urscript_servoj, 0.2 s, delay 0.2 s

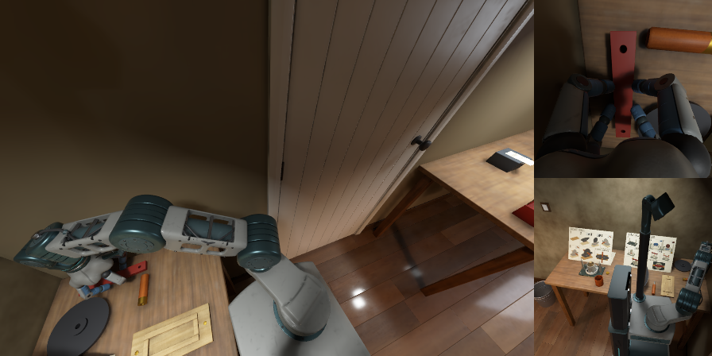R joints -21 -49 54 61 6 64 -70, 409 533 31, 4 0 -100, -70 71 -3, 44, tips 0 -31 156, 32 0 157, 0 32 157, -31 0 157. Torso joints 542. Base. Camera 14 130 715, 63 -30 -72, -42 -91 0
servoj([-0.3672, -0.8503, 0.9380, 1.0643, 0.0993, 1.1255, -1.2250])
rq_move(185)
set_thumb([0.000, -0.031, 0.156])
set_index([0.032, 0.000, 0.157])
set_middle([0.000, 0.032, 0.157])
set_ring([-0.031, 0.000, 0.157])
set_torso([0.542])
set_base([0.000, 0.000, 0.0000])

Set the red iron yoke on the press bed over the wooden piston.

servoj([-0.2806, -0.9807, 0.7273, 1.1339, 0.1486, 1.2659, -1.2336])
rq_move(208)
set_thumb([0.000, -0.013, 0.149])
set_index([0.003, 0.000, 0.143])
set_middle([0.000, 0.004, 0.144])
set_ring([-0.003, 0.000, 0.143])
set_base([0.000, 0.000, 0.0001])
